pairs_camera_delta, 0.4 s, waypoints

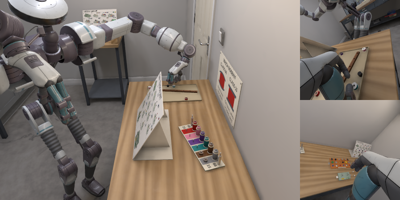R -279 20 693, 5 84 53, 77 31 -56, 119, tips 21 -14 152, 30 130 154, 6 130 155. L 173 -117 1692, 0 87 50, 77 -31 55, 8, tips 24 -38 133, 26 -78 136, 8 -54 93. Base. Camera 1643, -4 -85 -53

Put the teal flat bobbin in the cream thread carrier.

R: position x=+0 y=+0 z=+0 index index_x=+0 index_y=+0 index_z=+0 middle middle_x=+0 middle_y=+0 middle_z=+0 | L: position x=+2 y=+19 z=+16 rotation rx=+0.4 ry=+0.5 rz=+0.1 grip=+1 thumb thumb_x=+0 thumb_y=+0 thumb_z=+0 index index_x=-1 index_y=+0 index_z=+0 middle middle_x=+0 middle_y=+0 middle_z=+0 | base forward=+0 left=+0 turn_left=+0.0
